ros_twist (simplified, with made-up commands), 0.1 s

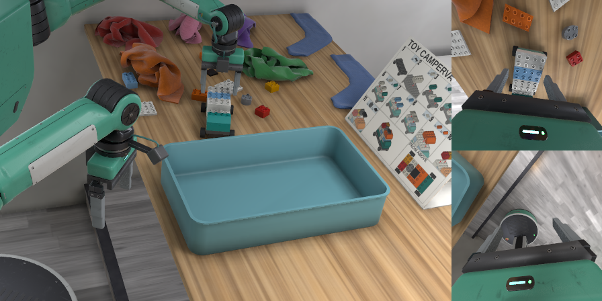R 505 -204 227, 0 0 -100, 0 -100 0, 110. L 516 497 97, 0 0 -100, 96 30 0, 78. Base. Camera 891 -1080 1025, -17 80 -57, 96 27 10

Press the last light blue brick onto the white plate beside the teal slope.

right_twist: {linear: {x: 0.000, y: 0.000, z: 0.000}, angular: {x: 0.00, y: 0.00, z: 0.00}}
right_gripper: {position: 0.110}
left_twist: {linear: {x: -0.108, y: 0.025, z: 0.082}, angular: {x: -0.03, y: 0.00, z: 0.70}}
left_gripper: {position: 0.080}
cmd_vel: {linear: {x: 0.000, y: 0.000}, angular: {z: 0.00}}
